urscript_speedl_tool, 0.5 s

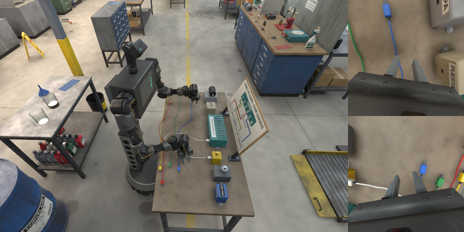R 66 1220 721, 8 97 -21, -93 1 -35, 35. L 187 1221 1410, 12 97 23, 89 0 -45, 35. Base. Camera 2163, -1 71 70, 100 2 0

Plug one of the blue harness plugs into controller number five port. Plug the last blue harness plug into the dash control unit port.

speedl(in_tool([-0.010, 0.092, 0.022, -0.14, 0.05, 0.56]), a=5) # right
rq_move(174) # right
speedl(in_tool([0.185, -0.126, 0.063, 0.16, 0.00, -0.55]), a=5) # left
rq_move(174) # left
set_base([0.000, 0.000, 0.000])
